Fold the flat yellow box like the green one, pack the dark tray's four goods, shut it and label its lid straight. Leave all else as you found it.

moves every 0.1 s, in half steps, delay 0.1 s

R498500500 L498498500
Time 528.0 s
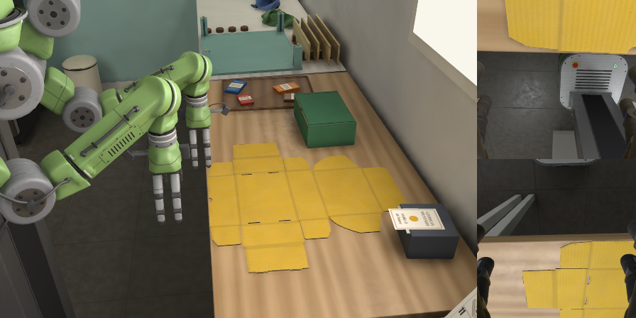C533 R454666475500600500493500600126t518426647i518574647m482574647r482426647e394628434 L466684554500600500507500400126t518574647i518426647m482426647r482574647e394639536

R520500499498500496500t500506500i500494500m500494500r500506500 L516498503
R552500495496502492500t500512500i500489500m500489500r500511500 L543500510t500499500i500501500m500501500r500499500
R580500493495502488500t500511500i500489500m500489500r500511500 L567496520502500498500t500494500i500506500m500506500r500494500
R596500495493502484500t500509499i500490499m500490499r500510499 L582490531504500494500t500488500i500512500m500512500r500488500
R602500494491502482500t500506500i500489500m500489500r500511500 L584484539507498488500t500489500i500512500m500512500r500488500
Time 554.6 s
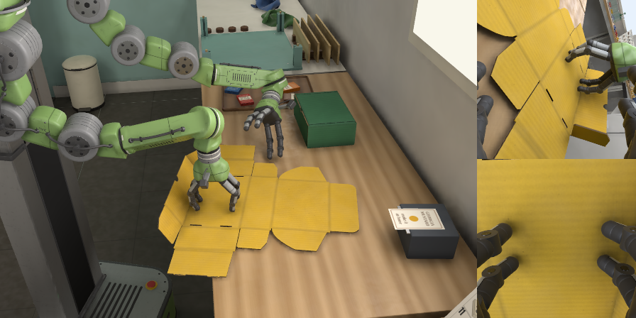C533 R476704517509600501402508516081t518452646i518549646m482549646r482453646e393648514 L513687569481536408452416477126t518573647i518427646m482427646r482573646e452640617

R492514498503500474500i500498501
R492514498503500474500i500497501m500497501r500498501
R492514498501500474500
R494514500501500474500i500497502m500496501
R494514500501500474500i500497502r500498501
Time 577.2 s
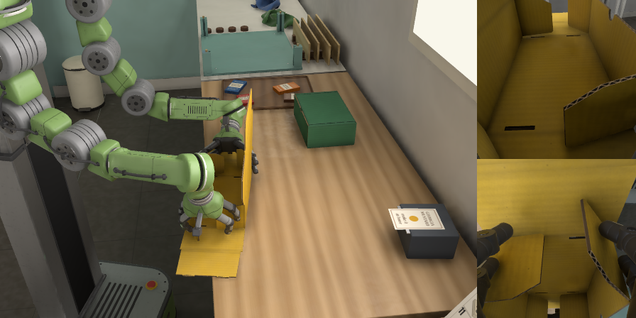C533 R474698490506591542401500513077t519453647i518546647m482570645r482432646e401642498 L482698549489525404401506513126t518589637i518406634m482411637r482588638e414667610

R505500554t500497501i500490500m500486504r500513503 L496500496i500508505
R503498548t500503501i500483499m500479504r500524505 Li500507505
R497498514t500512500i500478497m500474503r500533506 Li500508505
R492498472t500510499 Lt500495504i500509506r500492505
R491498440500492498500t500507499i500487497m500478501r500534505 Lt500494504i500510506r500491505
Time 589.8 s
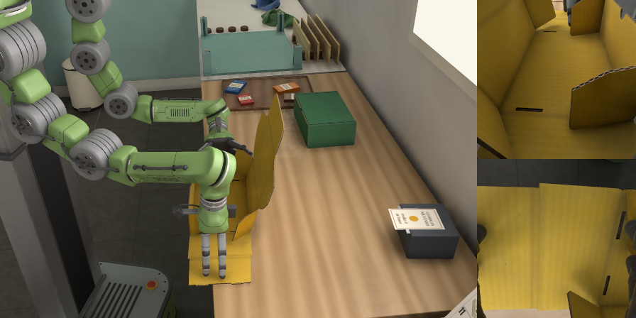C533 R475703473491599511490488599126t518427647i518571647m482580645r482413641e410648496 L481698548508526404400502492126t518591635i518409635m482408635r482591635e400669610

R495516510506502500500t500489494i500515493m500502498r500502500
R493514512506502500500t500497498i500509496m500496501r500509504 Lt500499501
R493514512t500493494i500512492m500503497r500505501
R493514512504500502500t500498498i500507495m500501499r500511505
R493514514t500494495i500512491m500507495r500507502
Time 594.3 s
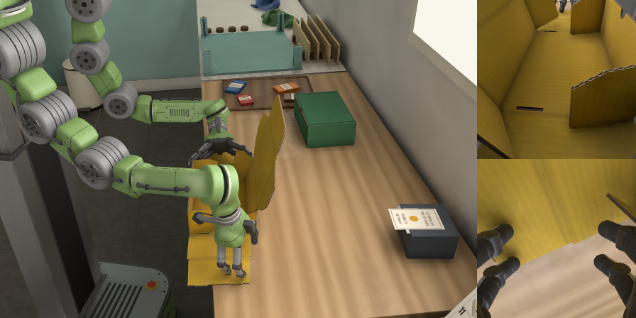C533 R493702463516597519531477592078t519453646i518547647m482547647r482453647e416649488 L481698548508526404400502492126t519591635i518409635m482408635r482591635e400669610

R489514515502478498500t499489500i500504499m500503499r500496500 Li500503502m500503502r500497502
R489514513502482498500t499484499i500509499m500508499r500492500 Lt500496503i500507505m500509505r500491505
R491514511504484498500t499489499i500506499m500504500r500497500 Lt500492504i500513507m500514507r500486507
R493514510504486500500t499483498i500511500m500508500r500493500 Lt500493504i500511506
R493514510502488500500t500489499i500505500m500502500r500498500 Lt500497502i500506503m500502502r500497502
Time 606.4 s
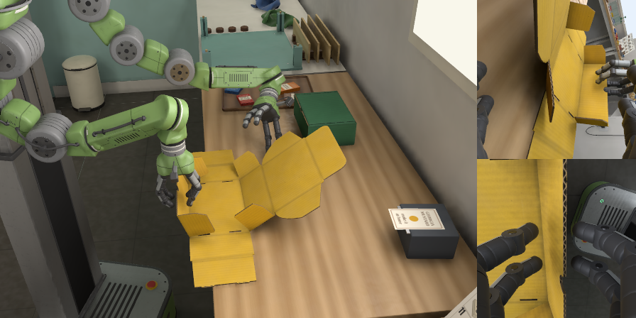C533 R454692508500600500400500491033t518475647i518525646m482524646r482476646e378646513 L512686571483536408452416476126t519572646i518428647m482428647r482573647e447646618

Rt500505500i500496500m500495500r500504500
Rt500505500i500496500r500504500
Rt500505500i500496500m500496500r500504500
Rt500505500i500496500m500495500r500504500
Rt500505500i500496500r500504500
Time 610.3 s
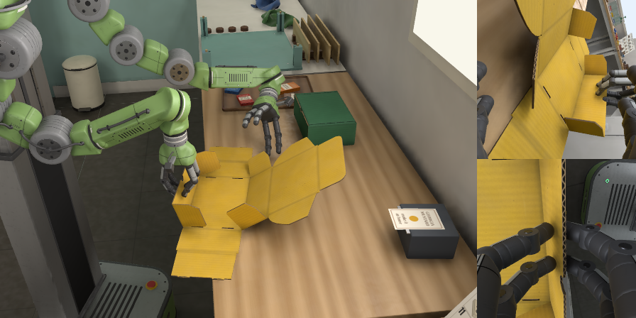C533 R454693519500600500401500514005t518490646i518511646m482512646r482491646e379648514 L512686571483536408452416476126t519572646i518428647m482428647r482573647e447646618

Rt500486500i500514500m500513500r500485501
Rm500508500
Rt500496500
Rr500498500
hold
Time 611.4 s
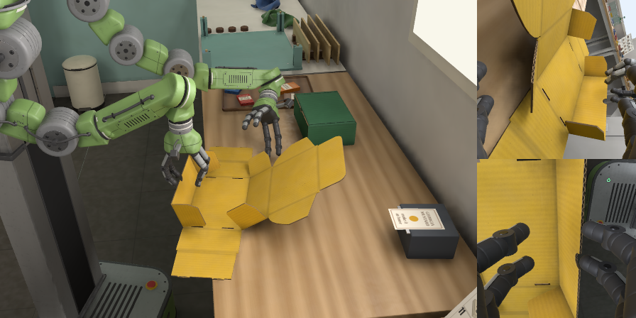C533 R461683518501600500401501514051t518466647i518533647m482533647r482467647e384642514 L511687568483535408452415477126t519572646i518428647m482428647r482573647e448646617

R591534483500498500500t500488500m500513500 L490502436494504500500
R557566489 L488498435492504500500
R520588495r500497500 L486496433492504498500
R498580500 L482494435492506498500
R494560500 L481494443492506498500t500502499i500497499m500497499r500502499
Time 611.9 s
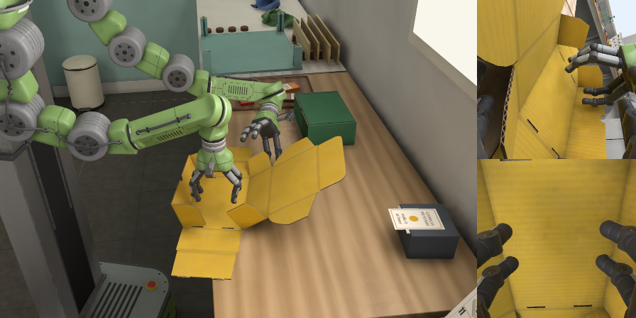C533 R477698515499600500401499513080t518452647i518548647m482548647r482452647e402646514 L509687551480529406451414484126t519572646i518428647m482428647r482573647e447647610

R498544500 L478494467489506491500t500504499i500496499m500496499r500503499
R500538500 L473494491487506481500t500502500i500498499m500497499r500502499
R498522500 L470492502485508477500t500505498i500494497m500495497r500505497
Rr500497500 L470494504485508477500t500501500i500498499m500498499r500502499
R494522500i500498501m500498501 L474496503485510479500t500506496i500493496m500492495r500507496
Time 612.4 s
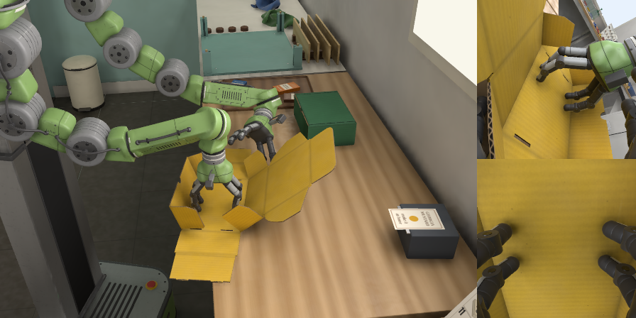C533 R478705515500600500401500513082t518452647i518550646m482550646r482453646e401650514 L502685545477521405439421497126t519577645i518423645m482423645r482577645e444650607

Rm500498501r500497501 L474498503485512481500t500501499i500499499m500497498r500501499
Rm500497501 L476496505487514483500t500506496i500495496m500492495r500506496
Ri500497501r500496501 L478496507489516485500t500501500i500499500m500498499r500501500
Rm500496501 L478496509489516485500t500506496i500494496m500495497r500506496
Ri500496502r500495501 L478496509489518485500t500502499i500497499m500501500r500502499
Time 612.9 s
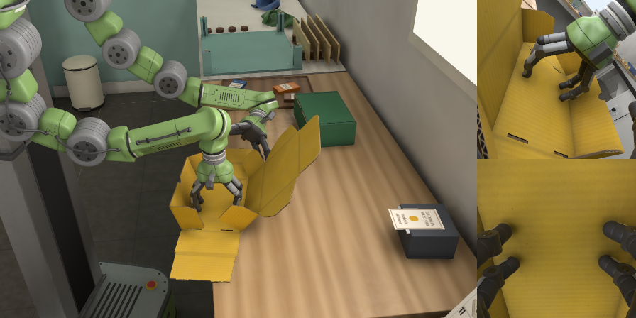C533 R478705515500600500401500513082t518452647i518550646m482550646r482454646e401650514 L496684547469515406427433514126t519582642i518416640m482416641r482582642e442652608

L478498507491518484500t500507495i500493495m500495496r500507495
Rm500495501 L480500507491518484500t500501499i500498498m500499499r500502498
Rm500495501r500494501 L478500509493520484500t500506495i500494494m500494495r500507494
Ri500496501 L478502509493520482500t500502499i500498498m500498499r500502498
Ri500495501r500493501 L478504509495520480500t500507494i500493494m500494495r500508495
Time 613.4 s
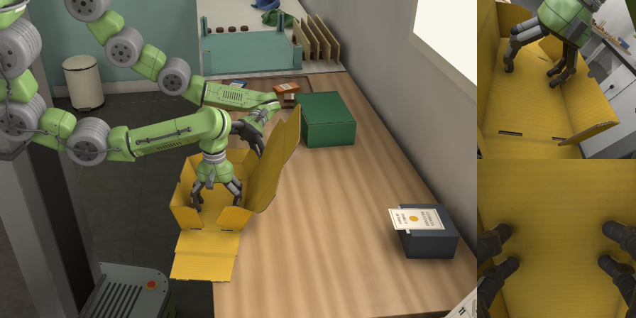C533 R478704515500600500401500513082t518452647i518550646m482550647r482453646e401650514 L489684550456513411422446531126t519589637i518408634m482408635r482588637e445650608

Rm500494501 L478504509495520482500t500510491i500486490m500488492r500512493
L486502505t500510491i500484488m500486490r500512492
Rr500492500 L496500500500506496500i500484488r500508495
L500500498500502498500i500488489m500497498
Ri500495501m500494501 Lm500502501
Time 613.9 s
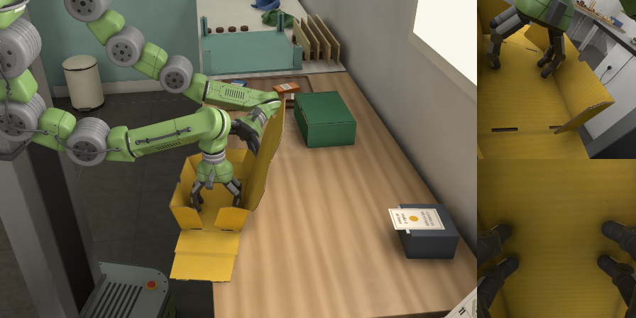C533 R478704515500600500401500513081t518452647i518549646m482549647r482453647e401650514 L486685552448515416421455541126t519600627i518393624m482395626r482602629e447648608

Rr500492500 Li500500499m500503502
Li500501500
Li500501500
Li500501500
Rr500492501 Li500502500m500498499
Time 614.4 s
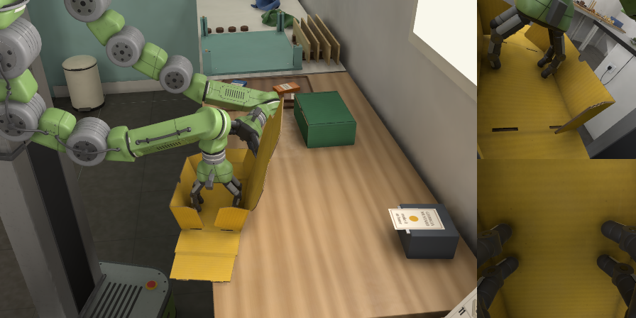C533 R478704515500600500401500512081t518452647i518549647m482549647r482452647e401650514 L486685552448515416420455541126t519600627i518393625m482399630r482603628e447648608

Rr500491500 Li500502500
Ri500495501 Li500503499
Rm500494500 Li500502498
Li500500495
Rm500494500 Li500497493
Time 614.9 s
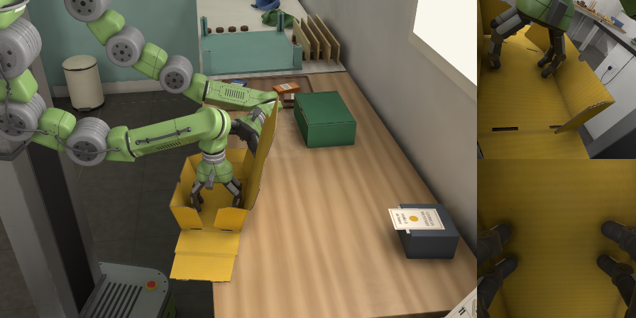C533 R478704515500600500401500512081t518452647i518549646m482549647r482451646e401650514 L486685552448515416420455541126t519600627i518397629m482397628r482603628e447648608

L498500496500502498500i500495490
Ri500495502m500494501 L490506497501508488500i500494489
L484512497505512476500i500493488
Rm500495501 L480518497506514468500i500494488
Ri500494501 L478520495506514466500i500495490
L478522495506512464500i500497492
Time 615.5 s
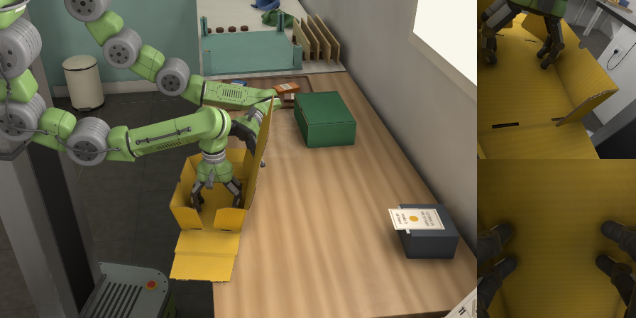C533 R478704515500600500401500512081t518452647i518549647m482548647r482451646e401650514 L483688553446525419417466545126t519600627i518389620m482397629r482603628e443650607

Rm500496500 L482524495506508464500i500498493
Rr500495501 L484526493506504464500i500499494
Rm500497500 L485526491508502461500i500499494
Rr500496501 L487528491508498461500i500499494
Rm500498500 L487528487506496464500i500499494
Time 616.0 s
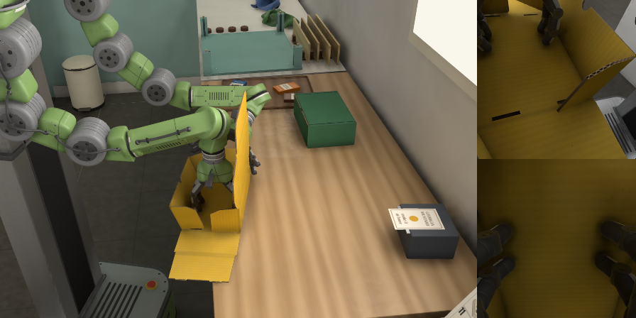C533 R478704515501600500401501513080t518452647i518548647m482547647r482449646e401650514 L479695553455546423412492546126t519600627i518387618m482397629r482603628e431658607

Ri500496500r500497501 L487526481502488466500i500499494
Rm500499500 L485526475498482470500i500499494
Rt501498500r500497501 L484522471497478476500i500499494
Ri500496501m500499501r500497501 L484518469493476480500t500498502i500505503m500504502r500496502
Rt500497499 L488510469489478491500t500496504i500513512m500505504r500495504
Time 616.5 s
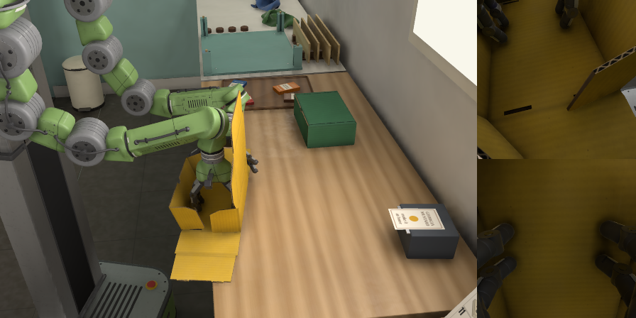C533 R477704516502600500401502512078t518453647i518547646m482547646r482451647e400651514 L479701550482554418406515530126t519600627i518387618m482397629r482603628e413667608

Rt500497499i500497501m500499501 L493504474484484501500t500494504i500516515m500506505r500494505
Rt500496499m500500501 L499498482481492511500t500496503i500516515m500504504r500496504
Rr500497500 L499494488479498517500i500514513
Ri500498501 L500494494479502521500t500498501i500510508m500502501r500498501
Rt500495499 L502496498479502523500t500498501i500506504
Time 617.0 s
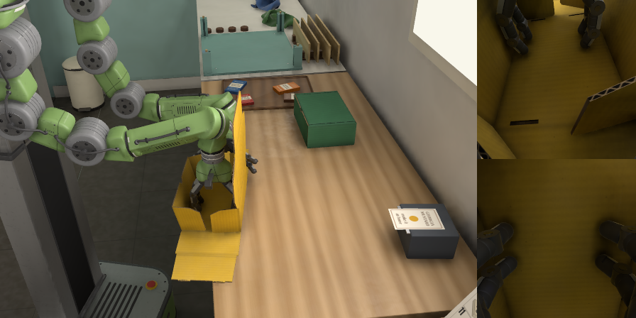C533 R477704516501600500401501512078t519453647i518547646m482547646r482451647e401650514 L479699546494538408402514512126t518596631i518394626m482404634r482596634e407669609

Ri500499501m500501501 L502500496485502519500t500497502i500503502e520502501
L500502492493502512500i500501500
Rm500501501r500497500 Lt500497502i500501500
Rt499499500r500497500 L498504494500502504500i500501500
Ri500499501m500501501 Li500501500
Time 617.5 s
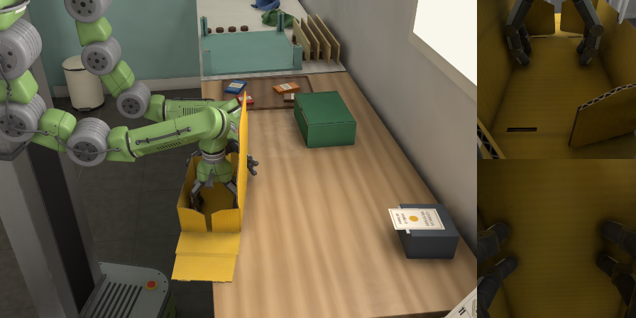C533 R478704516500600500401500512083t519449646i518548646m482548647r482452647e401651514 L480697546490526404401503511126t518593632i518399630m482405634r482595634e411669609

Rt499500500
Rt500501500
hold
hold
Rt500501500
hold
Rt501501500
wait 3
Rr500496500
hold
hold
Rt499502501i500497501m500499500r500499501 L494504496500500504500
Rt499507500i500492500m500493500r500507500 L492504500500496504500
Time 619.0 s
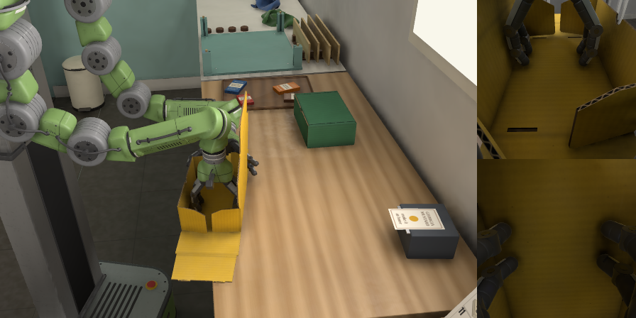C533 R478704516500600500401500512081t519452646i518549647m482549647r482452646e402650514 L480697546490526404401503512126t518593633i518399630m482405634r482595634e411669609

Ri500494500m500494500r500505500
Rt500505500i500489500m500489500r500511500
Rt500512499i500476498m500477498r500524498
Rt500517498i500468496m500468496r500533496
Rt500518497i500469495m500470495r500530495
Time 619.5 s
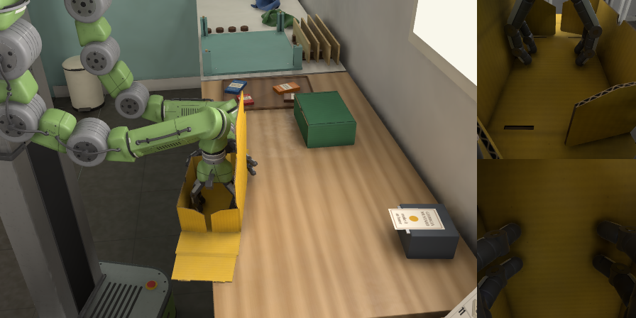C533 R478705516500600500401500512061t518463646i518540645m482539646r482463646e401651514 L479697546491525404400502510126t518592633i518400632m482405634r482595634e409669609

R494518498t500515498i500481497m500481497r500516497 Lt500497503i500502501m500503502r500497502
R488504499t500498502i500512504m500512504r500486504 Lt500497502i500502500
R486486499t500490503i500521505m500521505r500478505 Lt500497503i500502500m500503502r500497502
R488476499t500486502m500519503r500481503 Lt500497502i500502499m500503501r500497501
R492482500t500493500m500510500 Lt500497502r500496502
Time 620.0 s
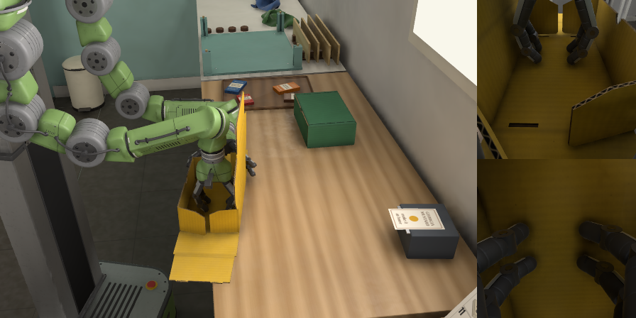C533 R477703515501600500401501513051t518465647i518532647m482532647r482468647e400651514 L480698546491525404400501510126t518590635i518404635m482408636r482593636e409669609

R496494500t500499500 Lt500497502i500502499m500503501r500495503
R498498500500498500500t500502500m500501500 Lt500494504i500505501m500506502r500492504
Lt500494504i500506503r500491504
Lt500494503i500506503m500505502
Lt500495503i500505503m500507504r500492504
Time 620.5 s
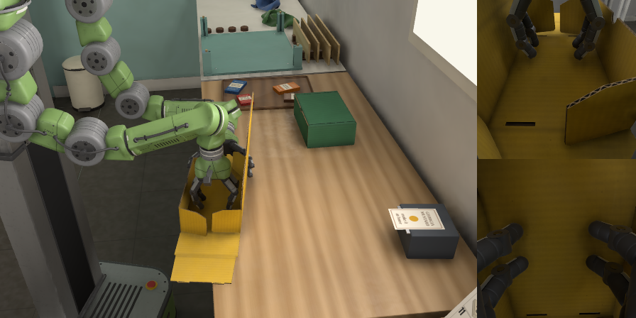C533 R477702515500600500401500512059t518462647i518537647m482538646r482463647e400650514 L479698546490525404401501510126t518585638i518408634m482414638r482587638e409669609

Lt500497502i500505503m500509504r500491504
Lt500499501r500494503
Lt500501500i500502501m500505502r500498501
Lt500502499i500499500m500501501r500501499
R498494500 Lt500502499m500499500r500502499
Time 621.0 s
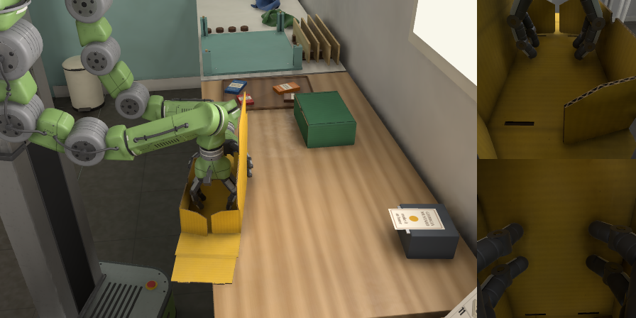C533 R477702515500600500401500512059t518462647i518537647m482538647r482463647e400650514 L479698546491525404401501510126t518585639i518411636m482416639r482586639e409669609

R494480500500498500500 L498500500t500502499m500498499r500502499
R490460501500496500500 L500502502t500502499i500502501m500497498r500502499
R490440499 Li500502501m500497498
R494426496 Li500501500m500497498r500501499
R496428496500500502500 Lr500501499
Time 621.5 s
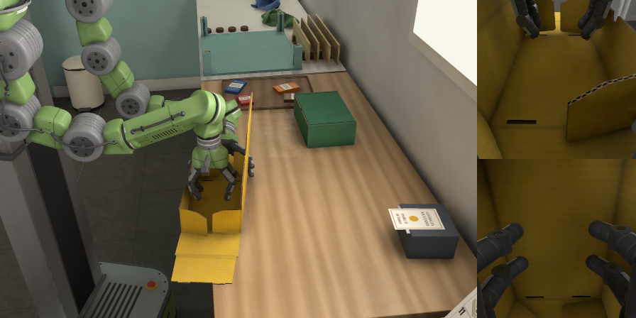C533 R475692515501600500401501510059t518462647i518537647m482537647r482463647e399647514 L480698546491526404401501510126t519589637i518409635m482412637r482589637e409669609

R495440490500504502500t500497500i500503500m500503500r500497500 Lm500498499
R488466469500518500500t500491500i500509500m500509500r500491500
R479488445500534500500t500486500i500514500m500514500r500486500
R472496429498546500500t500484500i500517500m500517500r500483500
R469496422498550500500t500482500i500518500m500518500r500482500e483500481 Li500501501m500501500
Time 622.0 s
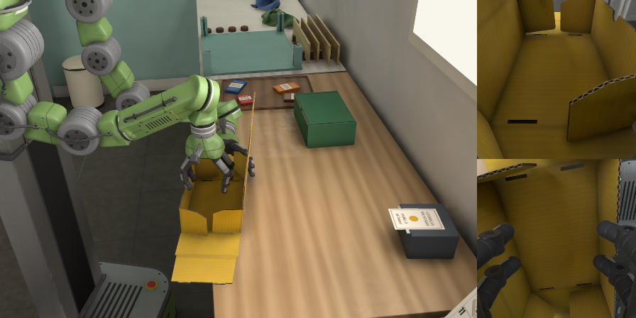C533 R472681507501600500404501527080t518451647i518548647m482548647r482452647e399641512 L480698546491526404401501510126t519589637i518409635m482410636r482590636e409669609

R469496418498552500500t500485500i500518500m500518500r500482500e481492481 Le502498500
R471496419498552500500t500483499i500518499m500518499r500482499 Lr500499500
R473498419498552500500t500486497i500518496m500518496r500482496 Lt500497501i500503502m500501501r500498501
R475500419496552500500t500483494i500517493m500517493r500483493 Lt500496502i500504503m500503502r500497502
R477504419496552500500t500483490i500517489m500517489r500482489 Lt500496502i500506504m500504503r500496503
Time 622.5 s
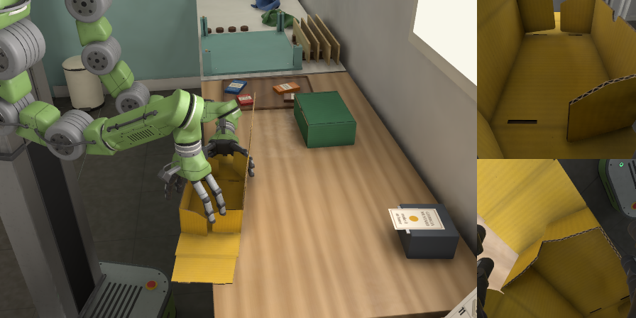C533 R465680485501600499428501569126t518425645i518576645m482576645r482424645e394641507 L480698546491526404400501510126t519588637i518408635m482411636r482589636e409669609

R479504419498552500500t500482488i500519488m500519488r500481488e501498478 Lt500495503i500509505m500507504r500493504e502502500
R479502417498552498500t500483487i500519488m500519488r500481488e503494476 Lt500495503
R479504419498552498500t500487490e505500474 Lt500496502i500506503m500503501r500496502
R479504419496552500500t500494494e510508471 Lt500499501i500501501m500499500r500499501e502502500
R479504419496552500500i500502498 Li500499499m500498499r500501499
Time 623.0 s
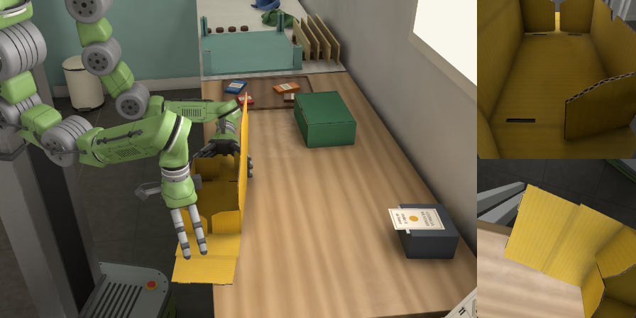C533 R460682463500600497470503595126t518399628i518602630m482601629r482398629e394641500 L480698546491526404401501510126t519585639i518413637m482416639r482586638e409670609

R479508415498552500500 Lt500501500i500498499m500498499r500502499
R479518415498552498500 Lm500497499r500502499
R479532413496548498500 Lt500501500m500497499
R479546415496542500500 Lt500500499m500498498
R481558419498534500500 Lm500499499
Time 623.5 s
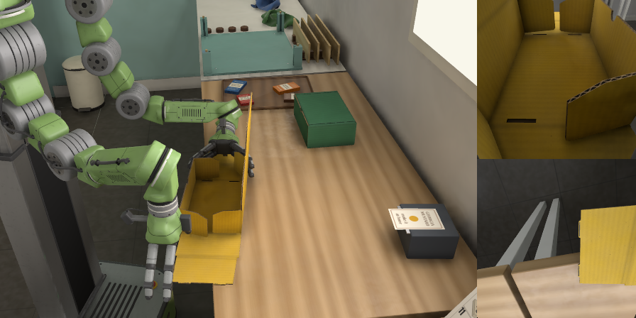C533 R454688439498600496517504599126t518399627i518603628m482602629r482397629e398644491 L480698546491526404401501510126t519588638i518410636m482412638r482589637e409670609

R484564425498530498500
R486562435498526498500 L498500500500500500500
R487550447496520498500
R492528472496510498500 Lt500498502i500503502m500502501r500498501
R498508494 Lt500497502i500504502m500504502r500496502
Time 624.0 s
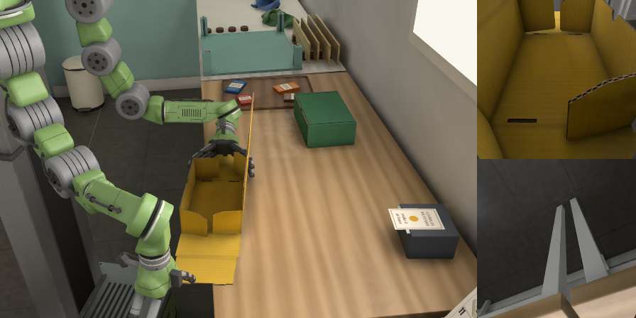C533 R451703421498600496540505591126t518399627i518603628m482602629r482397629e400650480 L480698546491526404400501510126t519588637i518409636m482411637r482589637e409670609

Lt500496502
Lt500498501i500502502m500501501r500499501
Li500501501m500499500
Lt499500500i500501501m500498499r500501499
R500498504 L500500502m500498499r500501499
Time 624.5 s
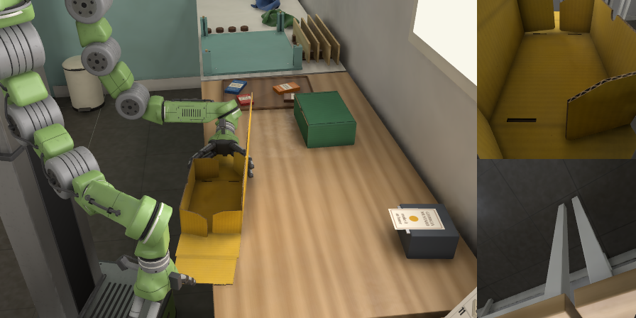C533 R451703421498600495540505591126t518399627i518603628m482602629r482397629e400650480 L480698546491526404400501510126t519587638i518409636m482413638r482588637e409670609

L502502504t500501500i500501500r500502499
Lm500498499r500501500
R500498502
Lm500499499
Li500500501
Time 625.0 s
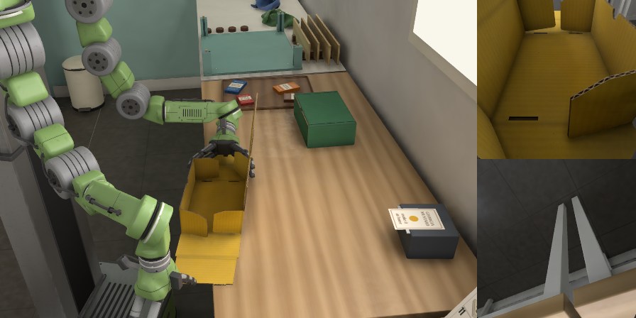C533 R451703421498600495540505591126t518399627i518603628m482602629r482397629e400650481 L480699546491526404400501510126t519589637i518409635m482411637r482590636e410669609

R498512500502500500500
R500540498504500500500
R500564494504500498500
R502574492504500496500 Lt500499500
R502568504504500498500 L498498500
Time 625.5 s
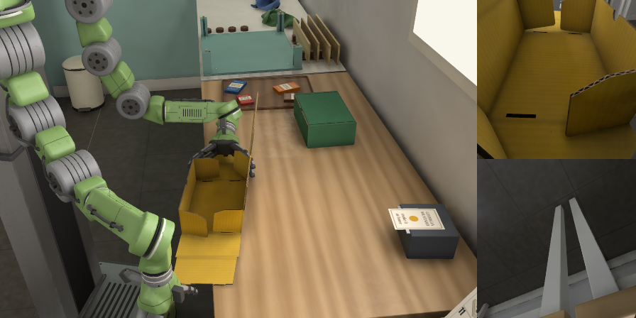C533 R451713420499600498540503592126t518399627i518603628m482602629r482397629e400651479 L480699546491526404400501510126t519589637i518408635m482411636r482590637e410669609

R504546532502498498500
R503510546502498498500 Lt500498501i500503501m500501500r500499500
R500462540500500498500 Lt500495503i500506503m500504502r500496502
R502434536 Lt500494504i500507504m500505503r500495503
R503434544 Lt500495503i500506503r500496502
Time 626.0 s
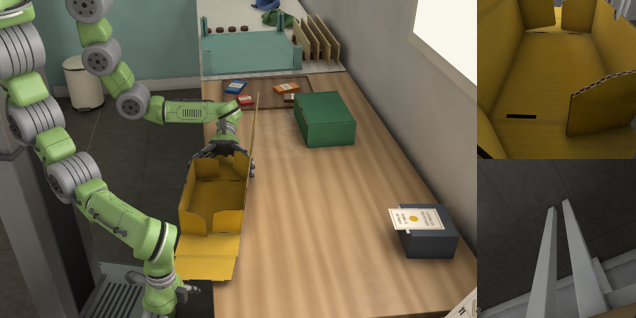C533 R453716428500600499539500592126t518399627i518602629m482602629r482397629e399655483 L480699546491526404401501510126t519589637i518409635m482413637r482588637e410670609

R505450556 Li500504502m500501500r500499500
R512468567502496500500 Lt500499500i500502501m500499499r500501499
R518478573502490500500 Li500499500m500498499r500502499
R530474568500482502500
R540468562500478502500t500502501i500498501m500498501r500502501e517480517 Lt500499501m500498499r500502499e500498500
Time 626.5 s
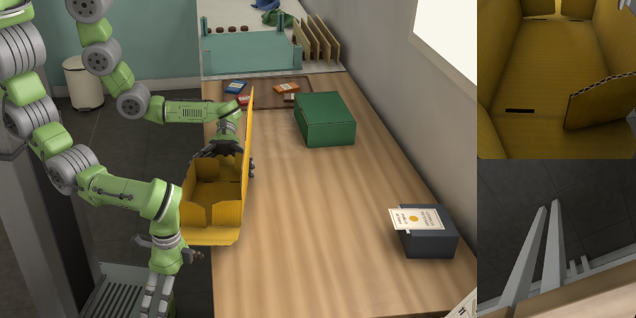C533 R456706444500600500535500594126t518399627i518602629m482602629r482397629e396655491 L480699546490526404401501510126t519588637i518408635m482413638r482587638e410669609

R547464553500474500500t500506504i500492506m500492506r500509506 Lt500497502i500504503m500500501r500499500
R547460547500474500500t500511508i500484511m500483511r500517511 Li500506504m500503502r500498501
R541460548500478500500t500519511i500472515m500471515r500529515 Lm500502502r500499501
R533466548502484500500t500516509i500476511m500475512r500525512 Lt500499501i500505503m500501500
R525470547502490500500t500498500i500506495m500505496r500495496 Li500503501m500499499r500501499
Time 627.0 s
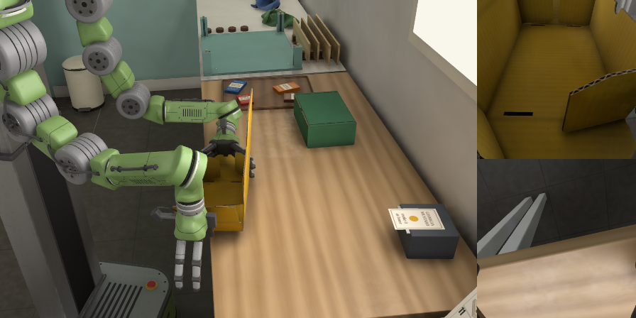C533 R468696458500600500513500599126t518415637i518580643m482580642r482420642e402650495 L480699546491526404400501510126t519588638i518408636m482413638r482587638e410669609

R518468541500494500500t500492498i500513493m500512494r500488494 Li500502501r500502499
R510462531i500512494m500511494r500489494 Lt500499500m500498499
R505460524t500497498i500504498m500503499r500498499 Lr500502499
R503462522t500501501i500502500m500501500r500501501 Lt499500500
R501468520t500510507i500498502m500498502r500502502 Lm500499499
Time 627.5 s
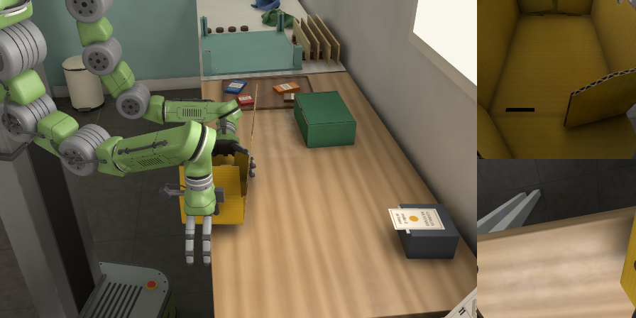C533 R472687466500600499509501600126t518410636i518584640m482584640r482414638e404646497 L480698546491526404400501509126t519589637i518407634m482411637r482589637e410669609

R499474520t500506505i500498502m500497502r500503503 Li500503502
R499476520t500509505i500497502m500498502r500508505e500480506 Le502500500
R501478522t500505503i500498502m500499502r500505504e502480506 Lt500498501
R501480526t500509505i500499501m500499501r500509505e498482508 Le504498500
R500484528502500500500t500508504i500498501m500498501r500505503e498484508 Le504502500
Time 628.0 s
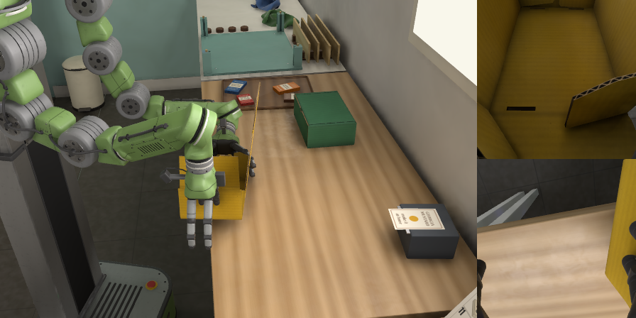C533 R473680471500600499509501600126t518421644i518573646m482573646r482420643e404641499 L480698546491525404400501509126t518590637i518406634m482410636r482589637e410669609

R500488530t500509503i500497500m500497500r500507503e501490510 Lt501497502i500506504m500502501r500498501
R500492532t500504501r500506502e499490510 Lt501495503i500510506m500505503r500495502e504500498
R502496532t500504500i500501498m500501498r500510501e501494510 Lt500494504i500511507m500506504r500494503
R502500534i500504497m500504497r500505500e501500510 Lt500494503
R502506538t500507499i500504497m500504497r500507499e499506512 Lt500495503i500510506m500502501r500499501
